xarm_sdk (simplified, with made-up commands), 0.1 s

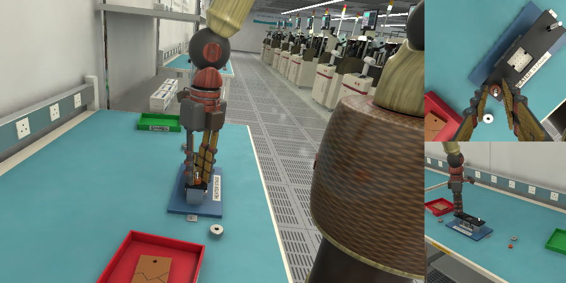R 452 248 938, 0 0 -100, -43 -90 0, 29. Camera 228 767 1257, 33 -86 -38, -91 -39 11
arm.set_servo_cartesian([451.9, 248.5, 937.9, 179.8, -0.2, -25.8])
arm.set_gripper_position(184)

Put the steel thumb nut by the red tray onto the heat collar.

arm.set_servo_cartesian([451.7, 248.5, 937.9, 179.8, -0.2, -25.8])
arm.set_gripper_position(208)
